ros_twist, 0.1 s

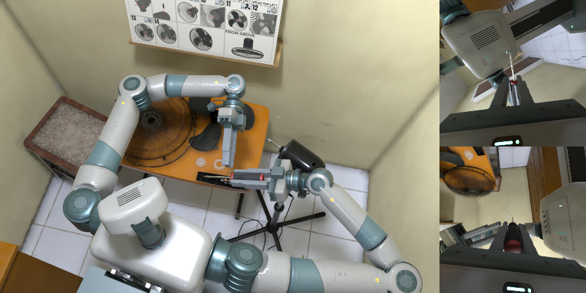R 339 -132 1075, -16 94 -32, -97 -8 25, 30. L 378 -88 1078, -94 -24 -24, 30 -26 -92, 24. Base. Camera -102 -276 2259, 40 18 -90, 35 -94 -3

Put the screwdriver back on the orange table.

right_twist: {linear: {x: 0.000, y: 0.000, z: 0.000}, angular: {x: 0.00, y: 0.00, z: 0.00}}
right_gripper: {position: 0.000}
left_twist: {linear: {x: -0.016, y: -0.007, z: -0.009}, angular: {x: 0.10, y: -0.45, z: 0.17}}
left_gripper: {position: 0.024}
cmd_vel: {linear: {x: 0.000, y: 0.000}, angular: {z: 0.00}}
